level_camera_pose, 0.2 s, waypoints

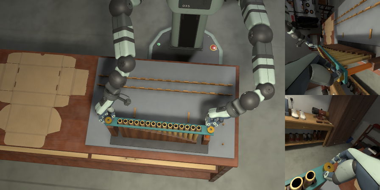R -212 1410 395, 17 91 -37, -91 0 -42, 11, tips 13 24 104, 13 57 105, 6 38 53, -8 36 47. L 207 1405 359, -21 79 -57, 94 0 -34, 0, tips 24 -34 101, 13 -52 104, 6 -37 53, -8 -36 47. Base. Camera 1664, -5 94 33, 100 5 0
R447853349517591463409500458011t500500500i500500500m500500500r500500500 L552851340479579443594500466000t500500500i500500500m500500500r500500500 B500500500

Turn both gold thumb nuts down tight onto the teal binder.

R447852349517591463409500458000t500511497i501485496 L551852339479579442594500465004t490506503i500499500m500501503r500501502
